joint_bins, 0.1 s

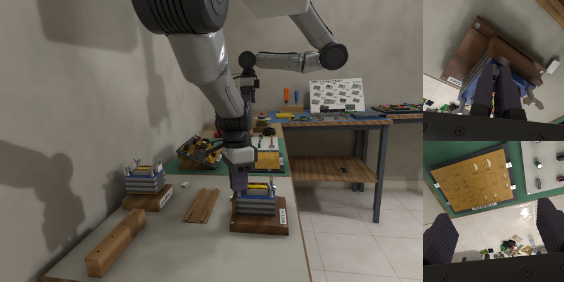R joints -42 9 1 139 7 -97 6, 143 -260 253, 0 0 -100, 1 -100 0, 94. L joints 10 56 -97 114 6 -57 -58, 79 271 107, 0 0 -100, 52 -86 0, 7. Torso joints 656. Base. Camera -59 857 379, 32 -92 -25, -95 -31 -7

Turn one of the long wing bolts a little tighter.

128 128 128 128 128 128 128 255 128 128 128 128 128 128 128 98 128 128 128 128
